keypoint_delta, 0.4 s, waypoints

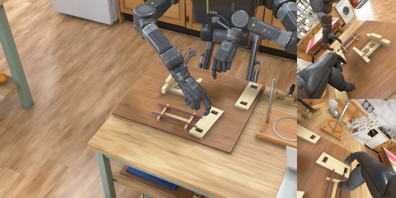R 114 1154 1253, 0 100 1, 75 1 -66, 68, tips 15 6 125, 24 88 126, 7 89 125, -10 40 66, -21 39 60. L 225 1131 1443, 0 100 0, 62 0 78, 49, tips 15 -3 125, 15 -90 126, 6 -44 74, -10 -40 66, -22 -39 60. Base. Camera 1251, -4 66 75, 100 6 0

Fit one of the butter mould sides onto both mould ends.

R527530476491500494508500501t500500500i500500500m500500500r500500500l500500500 L500500500503500504498500496t500500500i500500500m500500500r500500500l500500500 B500500500
